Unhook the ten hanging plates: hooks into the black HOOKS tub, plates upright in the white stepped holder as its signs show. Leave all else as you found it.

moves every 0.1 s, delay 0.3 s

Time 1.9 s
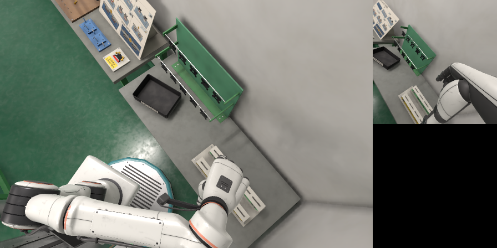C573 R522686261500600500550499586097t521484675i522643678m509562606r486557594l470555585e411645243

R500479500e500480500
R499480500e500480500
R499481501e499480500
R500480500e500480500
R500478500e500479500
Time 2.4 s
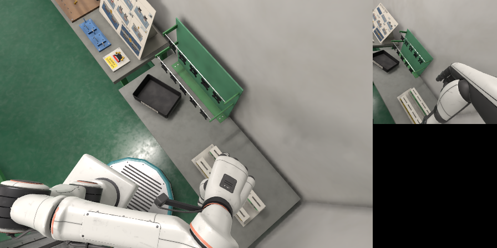C573 R522674261500600500550499586097t521484675i522643678m509562606r486557594l470556585e411634243

R499479500e500479500
R499479501e500480500
R499481500e500480500
R500480500e500479500
R500479500e500479500
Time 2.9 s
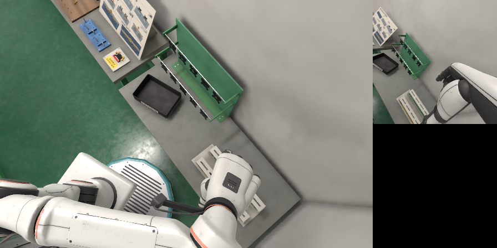C573 R522663261500600500550499586097t521484675i522643678m509562606r486557594l470556585e411622243

R499479501e499479500
R499485500e498479500
R499491500e499486500
hold
hold
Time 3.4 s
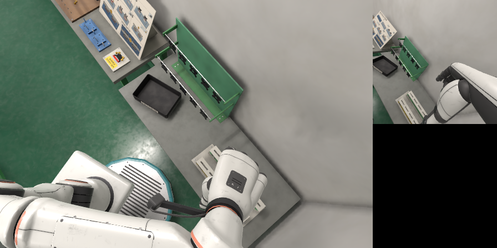C573 R522652261500600500550499586097t521484675i522643678m509562606r486557594l470556585e411611243

hold
hold
hold
B500502498
B498509489
B496521473
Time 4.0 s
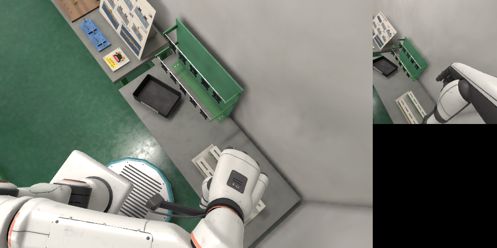C573 R522651261500600500550499586097t521484675i522643678m509562606r486557594l470556585e410608243

B494533457
B493543444
B492549437
B492552433
B492550435
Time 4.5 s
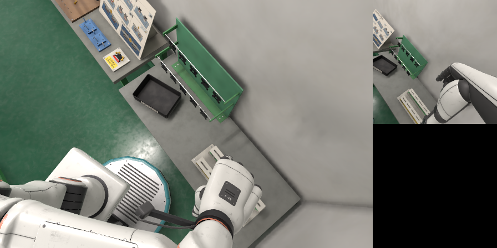C573 R517651255500600500557500582097t521484675i522643678m509562606r486557594l470556585e403608245

B493544442
B494536452
B495525466
B497512483
hold
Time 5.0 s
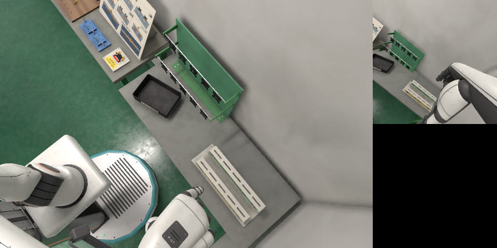C573 R494651238501600501575499567097t521484675i522643678m509562606r486557594l470556585e382608255

hold
hold
hold
hold
hold
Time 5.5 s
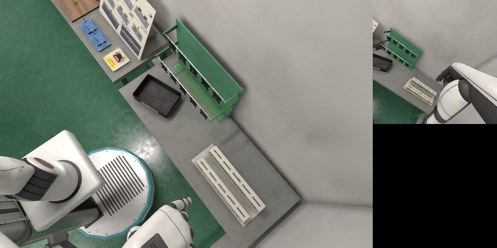C573 R488651234501600500579499562097t521484675i522643678m509562606r486557594l470556585e377608258

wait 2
R500500501
R500501501
R501503502500499499500
R502504503
R502505505499499499500
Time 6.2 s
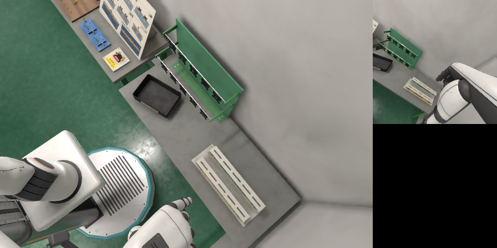C573 R488651234501600500579499562097t521484675i522643678m509562606r486557594l470556585e377608258

R503507506499498498500
R503509507499498498500
R503510507499498498500
R504511508499498497500
R505512509499498497500
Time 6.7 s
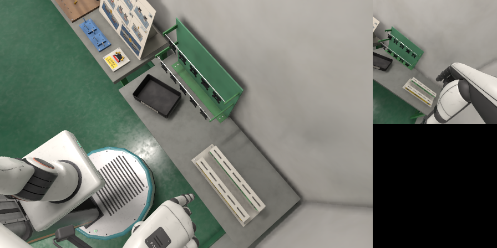C573 R490654236503600499577498564097t521484675i522643678m509562606r486557594l470556585e377608259

R505514510498498497500
R505516511498498496500
R504517512498498496500
R504518513499497496500
R504520514498497496500
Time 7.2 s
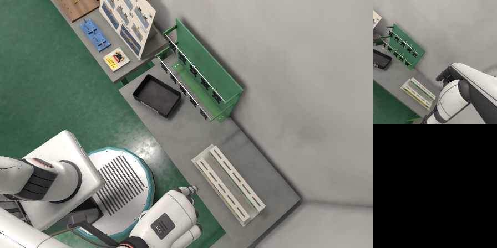C573 R493662241507600497574497567097t521484675i522643678m509562606r486557594l470556585e375608260

R504522515498498495500
R504522516498498495500
R503523516498498495500
R502525516498498495500
R500525516497498495500
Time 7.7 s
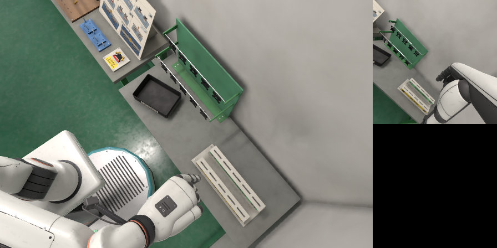C573 R496673248515599494571494570097t521484675i522643678m509562606r486557594l470556585e371608261

R500526517497498494500
R500525517497498493500
R500524517496498493500
R501521517495498492500
R502519517495498491500
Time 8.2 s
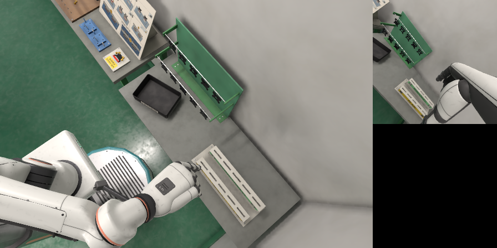C573 R497687256524596489568491573097t521484675i522643678m509562606r486557594l470556585e366608262

R502516516494498490500
R503512515493497490500
R505509514492497489500
R506505513492498488500
R505502512492499489500
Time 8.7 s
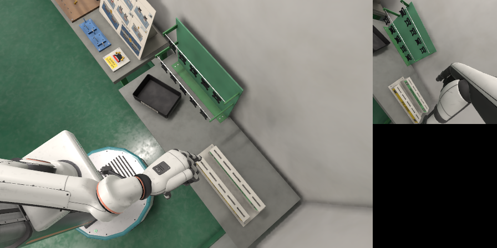C573 R499697265539590480564489576097t521484675i522643678m509562606r486557594l470556585e361609262

R503499511492500490500
R502498510494502491500
R500498511496503493500
R498500512497505496500
R495503516501507498500
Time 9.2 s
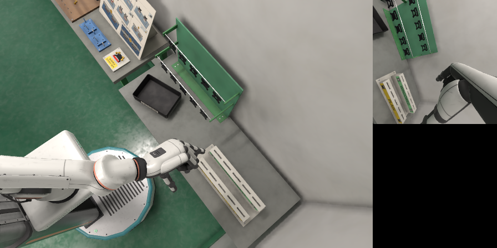C573 R503699271556577468560489579097t521484675i522643678m509562606r486557594l470556585e356610260

R491508522506509500500
R488512528511511503500
R487515532515513505500
R487517534518514506500
R487517534518514506500
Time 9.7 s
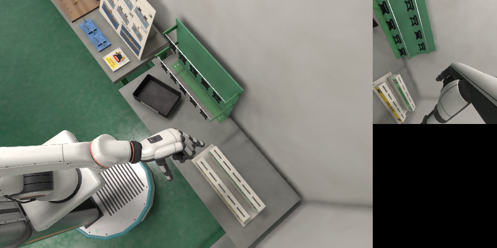C573 R500702279554576463570484569097t521484675i522643678m509562606r486557594l470556585e355610256

R488515532516512505500
R488514530515512504500
R487514529515512504500
R487512529514512503500
R487511527514512503500
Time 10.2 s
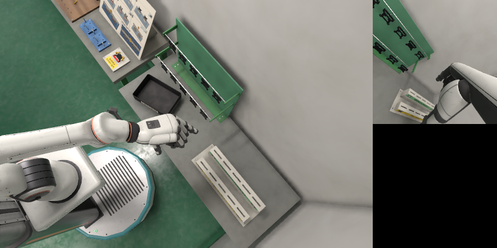C573 R492711298537590477587475542097t521484675i522643678m509562606r486557594l470556585e361609253

R487511527514512503500
R486511526513512502500
R486510525512512502500
R486509523512512502500
R485508522512512501500
